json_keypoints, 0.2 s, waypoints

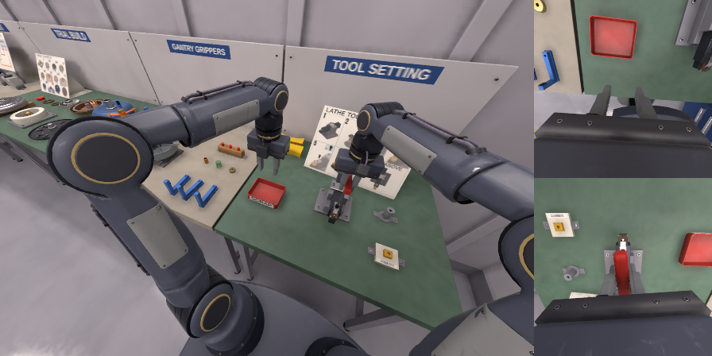R 474 -40 213, 0 0 -100, -9 100 0, 17. L 420 200 241, 0 0 -100, 0 -100 0, 40. Base. Camera 46 34 627, 63 29 -72, 41 -91 0
{"right": {"points": [473.6, -39.5, 332.8, 475.6, -58.4, 212.8, 472.1, -21.4, 212.7]}, "left": {"points": [420.6, 200.1, 361.2, 420.3, 170.3, 241.2, 420.1, 229.9, 241.2]}, "base": [0.0, 0.0, 0.000]}

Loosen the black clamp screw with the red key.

{"right": {"points": [474.1, -39.2, 333.1, 470.0, -49.1, 213.2, 478.0, -30.6, 213.1]}, "left": {"points": [420.5, 199.9, 361.3, 420.2, 170.1, 241.3, 420.1, 229.7, 241.3]}, "base": [0.0, 0.2, 0.000]}
